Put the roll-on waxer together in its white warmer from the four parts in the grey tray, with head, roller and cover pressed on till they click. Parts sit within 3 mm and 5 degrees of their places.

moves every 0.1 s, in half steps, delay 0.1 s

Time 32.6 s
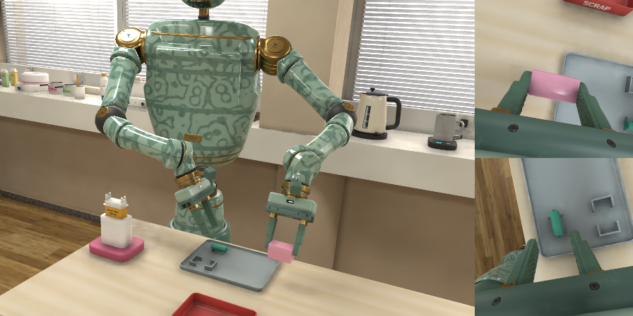C516 R489625503545587480459500409043e409566559 L531621470478587455410500543057e580554554

hold
R515522487499498498489
R530544477499496498500
R531546481
R522536489498500501500
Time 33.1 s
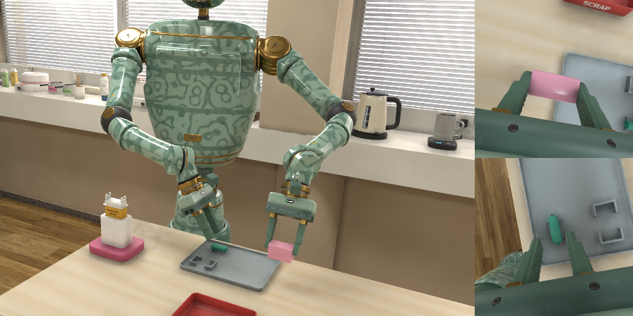C516 R492629501546587481460500408032e415566559 L531621470479587455410500543057e580554554

R513524494
R507516496
R506510498
hold
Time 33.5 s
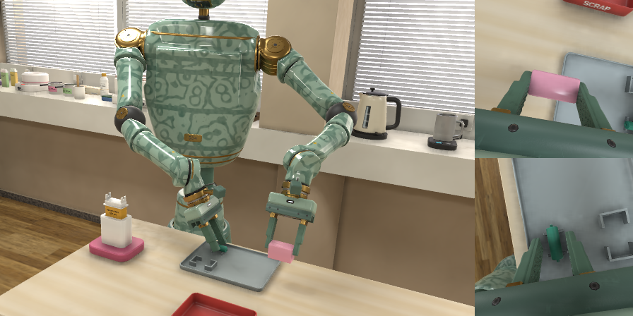C516 R496636499545587480461500408032e423566560 L531621470479587455410500543057e580554554

hold
R500500500500500500468
hold
hold
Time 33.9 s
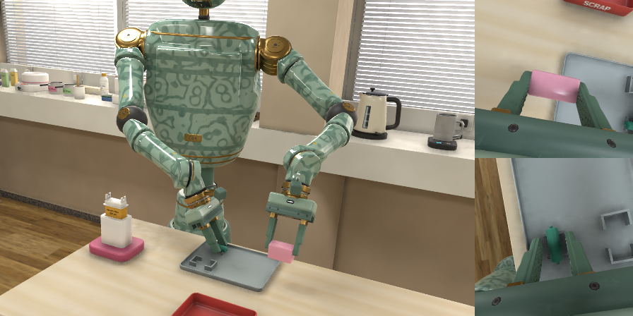C516 R496636499545587480460500408017e424566560 L531621470478587455410500543057e580554554

hold
R498494501
R498472501
R497448500
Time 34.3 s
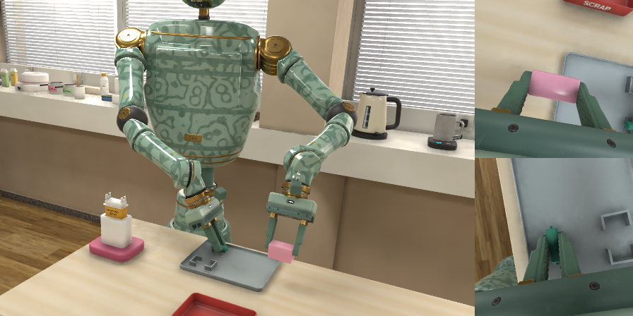C516 R496636499545587480460500408014e424566560 L531621470478587455410500543057e580554554

R489426499
R474414501
R450416501
R428426502e415484494
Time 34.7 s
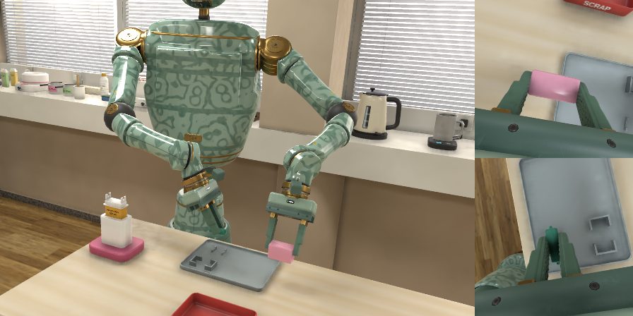C516 R494621499545587480460499408014e414563556 L531621470478587455410500543057e580554554

R412436502
R406444502
R405448500
R404450499
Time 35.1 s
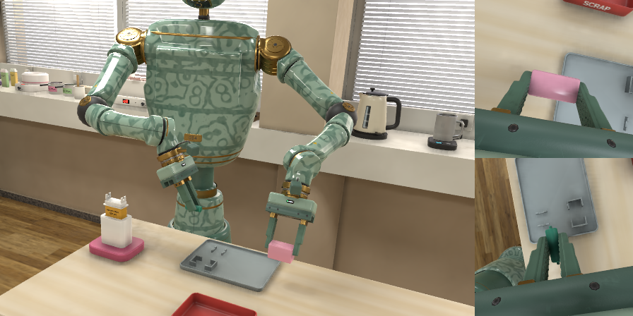C516 R476607499545587480460499408014e395559556 L531621470478587455410500543057e580554554

R401454499
R397460500
R394470500
R395478501
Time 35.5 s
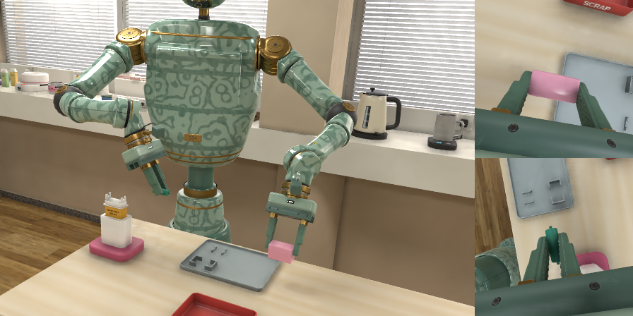C516 R455597498545587480460499408014e377553559 L531621470478587455410500543057e580554554

R395486501e441486538
R402492500500500500500
R423496500
R445498500
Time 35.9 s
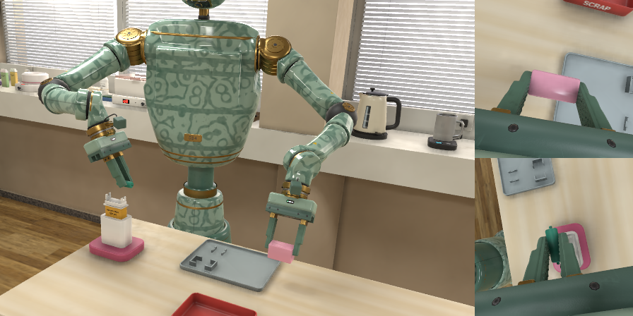C516 R432594498545587480460500408014e364549567 L531621470478587455410500543057e580554554

R472500501
hold
hold
R500500500
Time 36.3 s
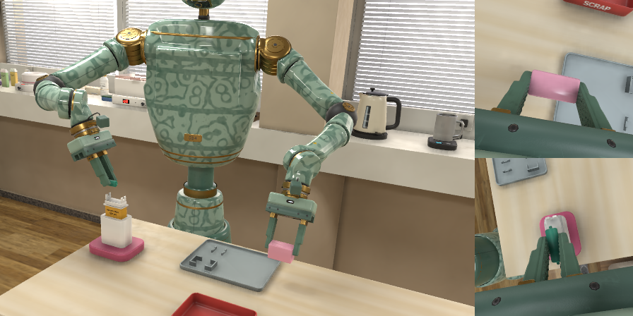C516 R425594498545587480460500408014e360548570 L531621470479587455410500543057e580554554

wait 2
R507500499
R515502495
R518506493500502500500
R518510493
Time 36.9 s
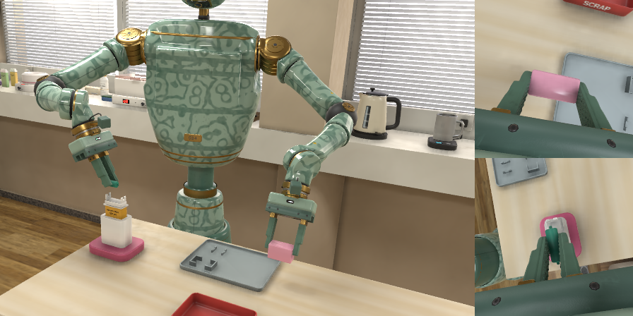C516 R426594497545587480460500408014e361548569 L531621470479587455410500543057e580554554

R512512495
R507514496
R504516499
R500516500
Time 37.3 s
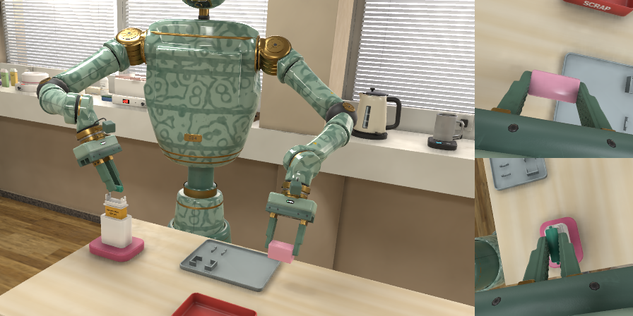C516 R429597496545587480459500409014e364549567 L531621470478587455410500543057e580554554

R498516501
R501516502
R501516502
R500514500
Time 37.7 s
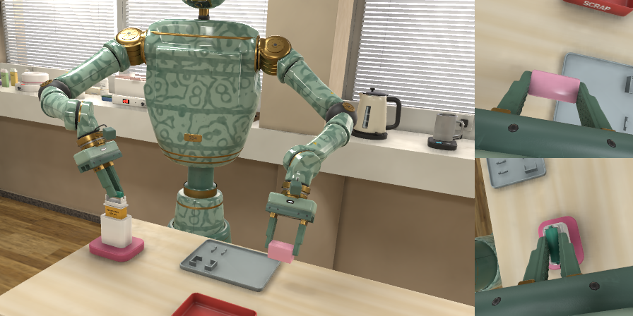C516 R429601496545587480459500409014e364551568 L531621470478587455410500543057e580554554

R500514500
R498514501
R500520503503502500500
R498524501
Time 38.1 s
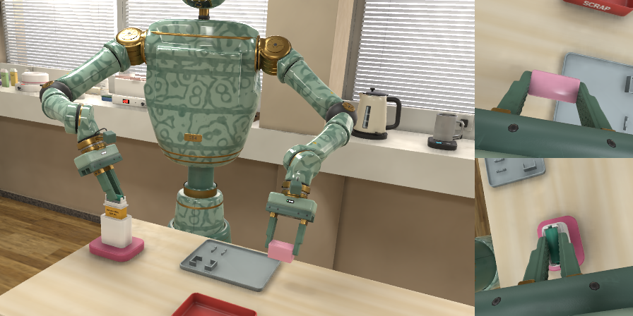C516 R429603496545587480460500409014e365552568 L531621470478587455410500543057e580554554

R498526501
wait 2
R498514501501500502500
R498504501
R498494501
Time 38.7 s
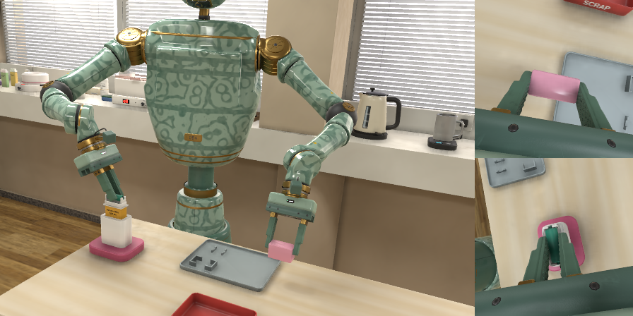C516 R429603496545587480459500409014e365552568 L531621471478587455410500543057e580554554

R500488503498500501500
R501488502
hold
hold
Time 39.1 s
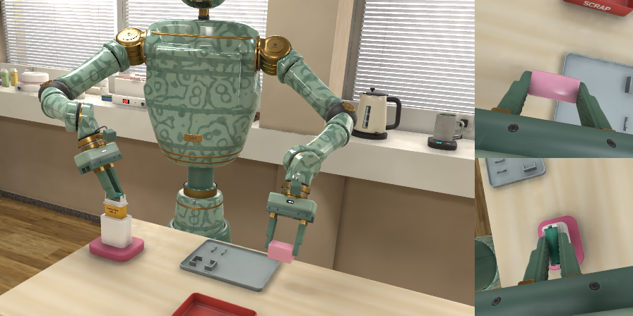C516 R429601496545587479459499409014e364551568 L531621470478587455410500543057e580554554

R500498500
hold
hold
hold
R500496503
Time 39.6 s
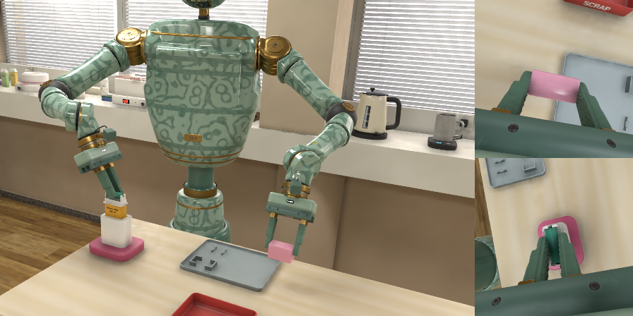C516 R429601496545587479459499409014e364551568 L531621470479587455410500543057e580554554

hold
hold
hold
R500506500 L478490508
R500512500500500500518 L453480517
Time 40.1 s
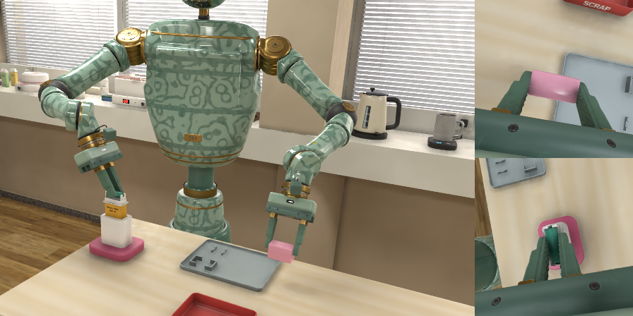C516 R429601496545587479459499409014e364551568 L531621470478587455410500543057e580554554

R501510502 L433472524500498500500
L421466528
L413462531
L410460530
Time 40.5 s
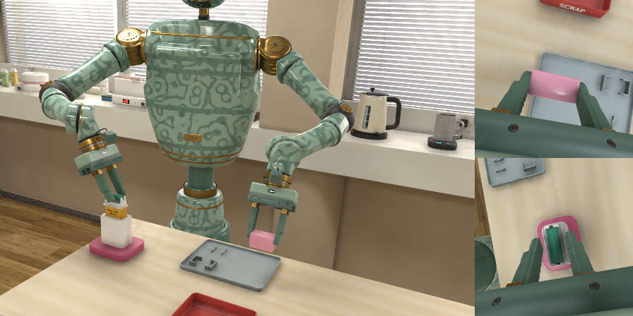C516 R429603496545587479459499409032e365552568 L518615475479587455409500542057e578555552

R498498501 L407460530
R497496503 L407462533
R490480506 L408462532502498499500
R478460511500500500506 L408462532
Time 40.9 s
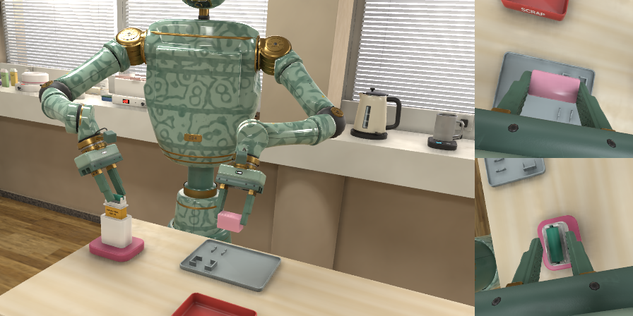C516 R429602496545587479459499409032e364552568 L498607481479587455409500542057e569557547

R459446520 L407462533
R444446530500500500526 L407466533
R432458538 L405468534
R422474544502500499522 L405472534e419508483
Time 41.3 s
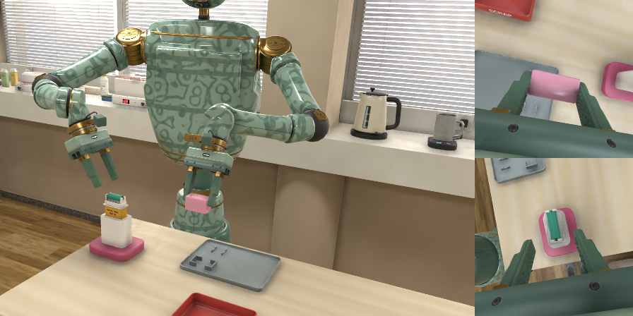C516 R421592500545587479459499409060e356546573 L478599488480587455409500541057e555558540

R417484548 L405476534
R416488549500500500518 L404480533
R420488548 L403484534
R427490544501500502510 L404486536
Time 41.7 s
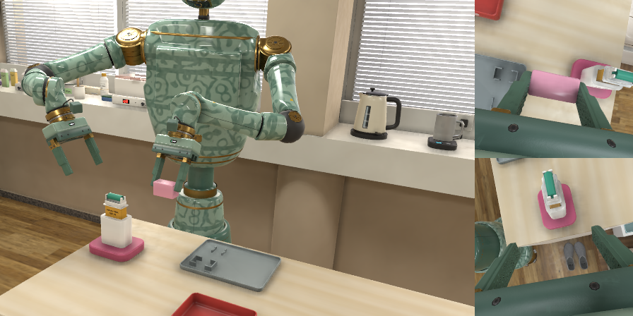C516 R403588510545587479459499409100e345540587 L457593495480587455409500541057e537559537

R442492534 L410490533500498500500
R460494524 L417494530
R479496513 L432496525
L452498518
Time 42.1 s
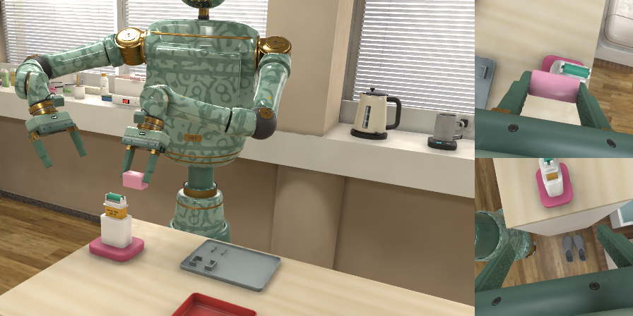C516 R390586518545587479459499409110e340535597 L437592502481587455409501540057e517557537

L477498510
hold
L500500500
hold
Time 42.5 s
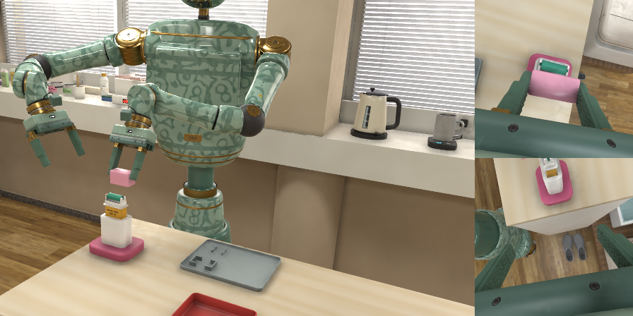C516 R389586518545587479459500409110e339534597 L430591504481587455409500541057e511556538

hold
L501498502
hold
hold
R500500500
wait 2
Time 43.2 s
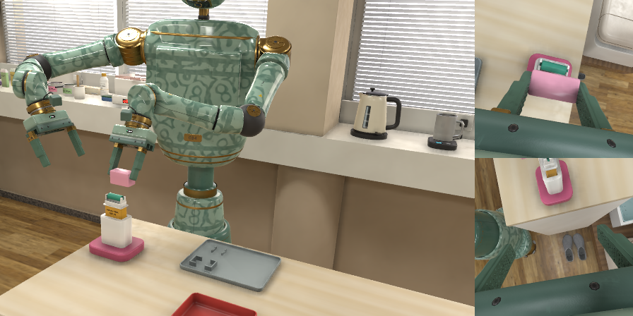C516 R389586518544587479459500409110e339534597 L430591504481587455409500541057e511556538

R501500502
hold
L498500494
L493500482500502500500
L489502475
L489508472500502503500
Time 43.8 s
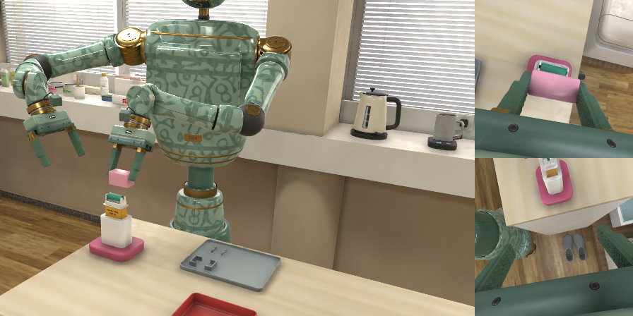C516 R389586518544587479459500409110e339534597 L429591502480587456409500541057e511555538

L492512478500502503500
L494514487
L496516493500502500500
L497516497
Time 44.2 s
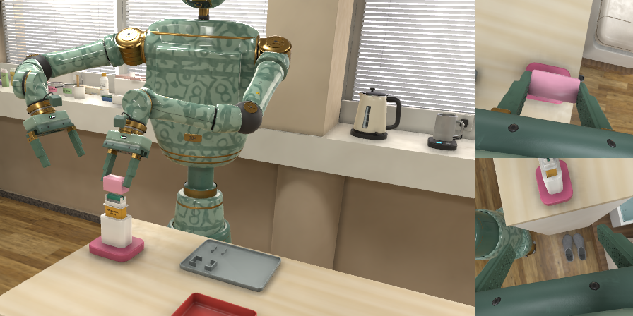C516 R389586518544587479459500409110e339534597 L427594498479587456409499542057e509554538

L500518500
L501518502
L503518500
L501518502
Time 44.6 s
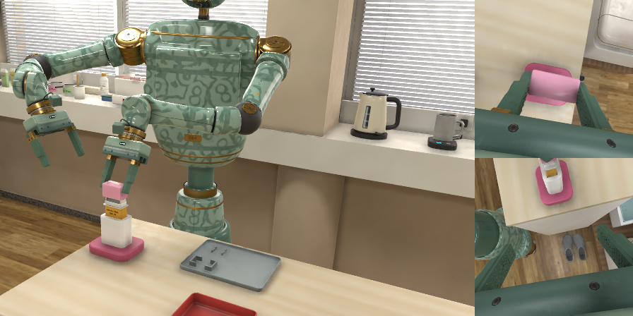C516 R389586518544587479459500409110e339534597 L427598497479587456410499543057e509555538

L501518502
L501518502
L500518500
L500516500
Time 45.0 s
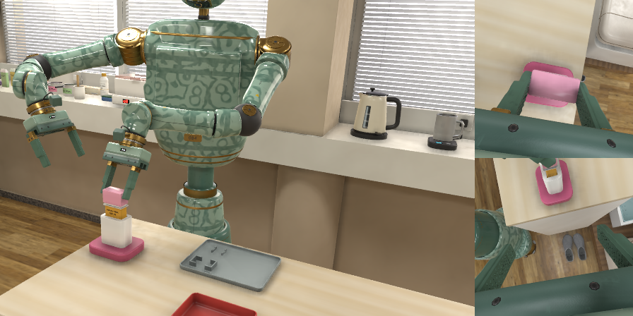C516 R389586518544587479459500409110e339534597 L427602497479587456410499543057e509556539

L500522500502500499500
L500530500503500497500
L500532500
hold
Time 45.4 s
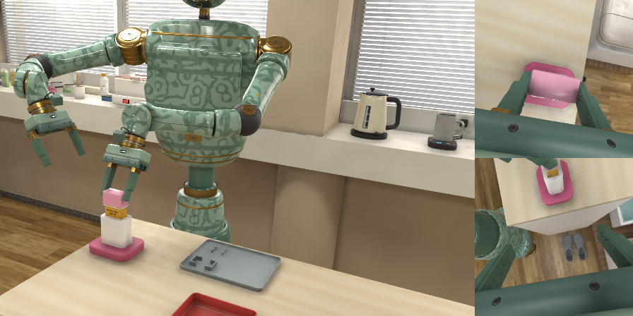C516 R389586518544587479459499409110e339534597 L427603497479587455410500543057e508556540

L497502497500500500500
hold
hold
hold
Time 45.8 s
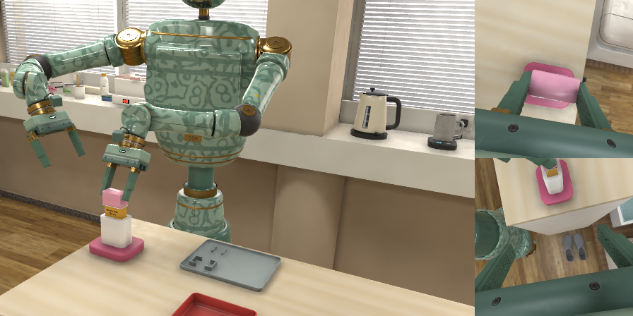C516 R389587518544587479459500409110e339534597 L427603497480587455410501543057e508556539

hold
hold
L500498497501500502500
L500494497
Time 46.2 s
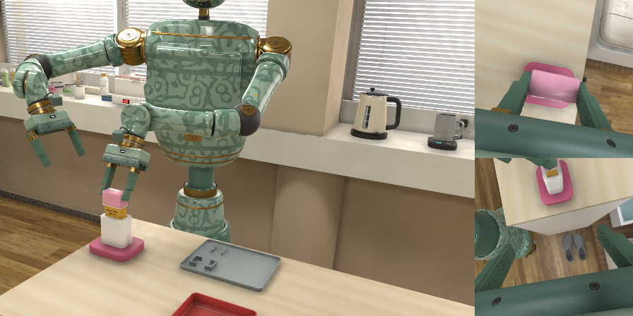C516 R389586518544587479459499409110e339534597 L427603497480587455410501543057e508556539

L500492497501502502500
L502490499
L502494499498500501500
L500496500
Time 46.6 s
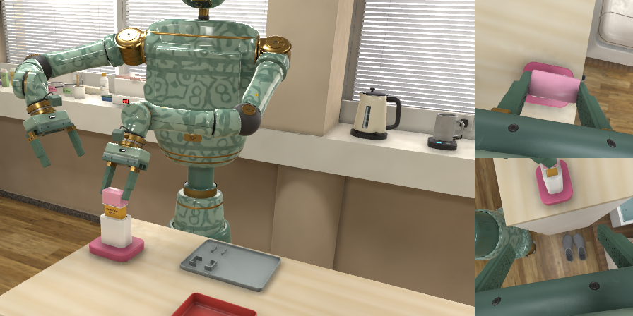C516 R389586518544587479459500409110e339534597 L427602497479588457410500543057e509556539

L500498500
hold
L500500500
L500506500
L500512500498500501517
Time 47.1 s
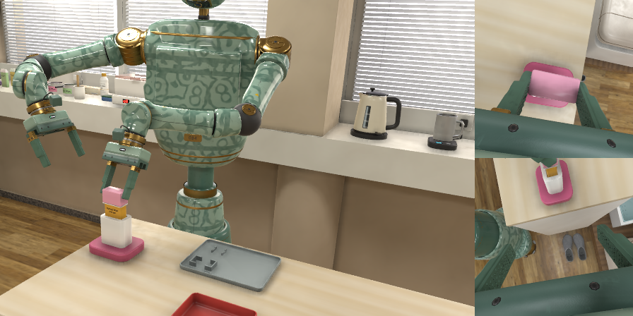C516 R389586518544587479459500409110e339534597 L427602497479588457410500543057e509556539

hold
hold
hold
L503496503500500500507
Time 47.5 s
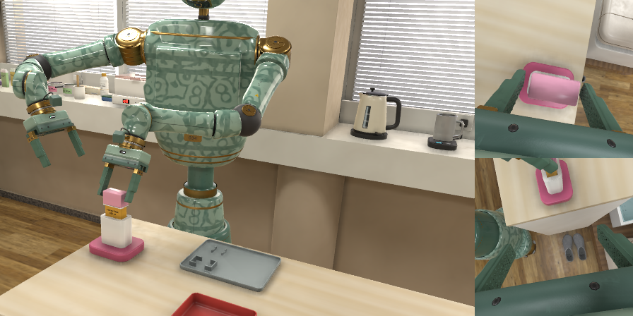C516 R389586518544587479459500409110e339534597 L427603497479587456410499543074e509556539

L506480510
L510458521500500500512
L513436531
L517424538500500500511
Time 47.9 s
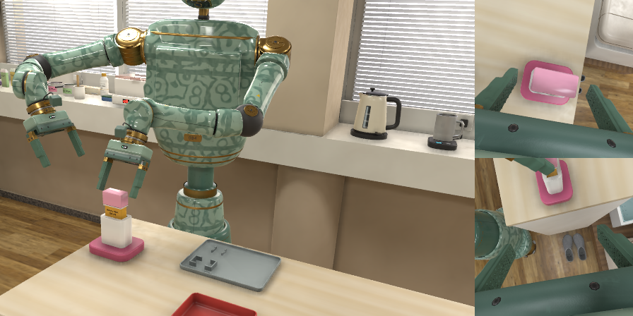C516 R389586518545587479459500409110e339534597 L428599499478587456410499543093e510556539

L517420538
L515422532502500499506
L512434526
L509452519
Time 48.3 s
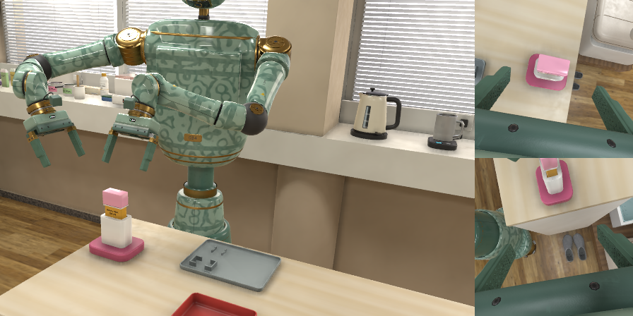C516 R389586518545587479459500409110e339534597 L431582506478587456410499543110e513554536

L505474509
hold
hold
L501500502
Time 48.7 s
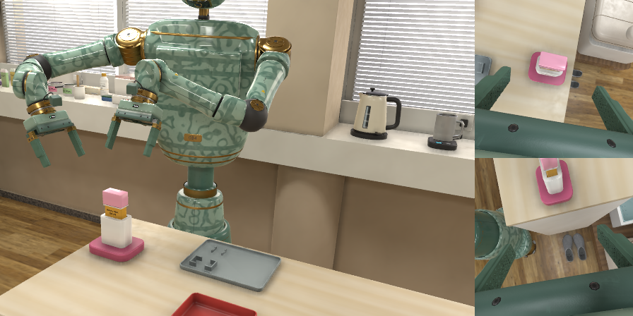C516 R389586518544587479459500409110e339534597 L433575509478587456410499543110e512552535

hold
hold
hold
hold
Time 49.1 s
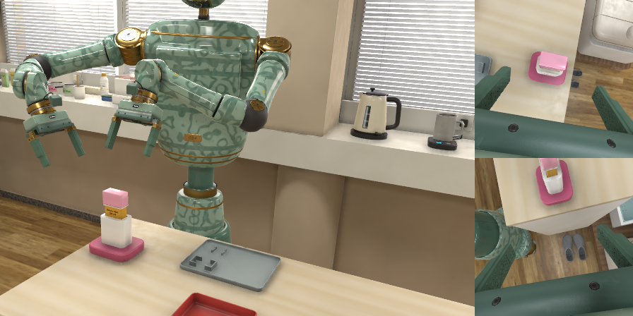C516 R389586518544587479459500409110e339534597 L433575509479587456410499543110e513552535

hold
hold
